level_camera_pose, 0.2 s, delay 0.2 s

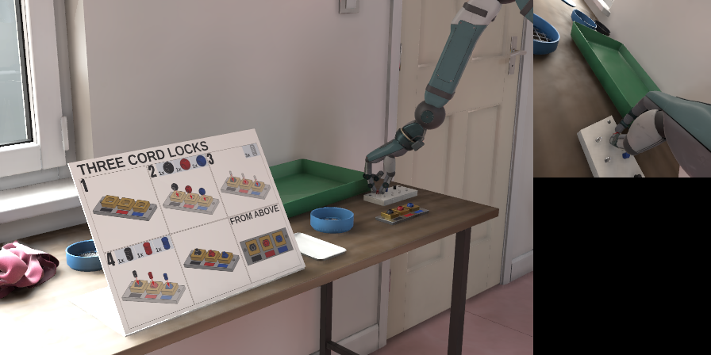R 292 533 1824, -3 100 1, -92 -3 38, 0, tips 16 37 124, 16 57 125, 6 45 79. Base. Camera 563, 0 27 96, 100 0 0
R573633706497600501408497538000t500500500i500500500m500500500 B500500500

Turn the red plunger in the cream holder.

Rt499503499i501497499
